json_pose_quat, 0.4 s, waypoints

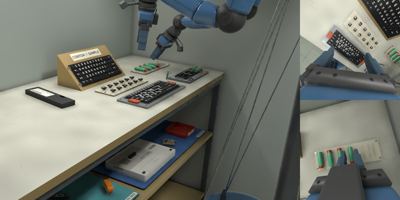R 611 -319 62, 56 -9 -83, -15 -99 0, 26. L 502 132 205, 12 -4 -99, 43 -90 9, 94. Base. Camera -15 1369 443, 33 -89 -32, -93 -37 7
{"right": {"position": [0.611, -0.319, 0.062], "rotation": [0.024, 0.953, -0.071, 0.294], "gripper": 0.026}, "left": {"position": [0.502, 0.132, 0.205], "rotation": [0.032, 0.973, 0.224, 0.053], "gripper": 0.094}, "base": [0.000, 0.000, 0.000]}

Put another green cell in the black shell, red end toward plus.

{"right": {"position": [0.615, -0.320, 0.030], "rotation": [0.020, 0.953, -0.059, 0.295]}}
